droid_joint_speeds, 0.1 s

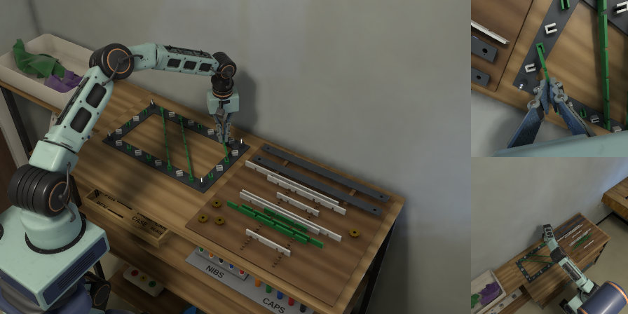R joints -12 59 -38 67 38 65 -72, 660 -75 66, 2 3 -100, -70 71 1, 4. Torso joints 331. Base. Camera -388 -826 1147, 61 41 -67, 55 -83 0

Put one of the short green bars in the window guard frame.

[0.01, 0.02, 0.02, 0.02, 0.01, -0.04, -0.01, 1.00, 0.000, 0.000, 0.000, 0.00]
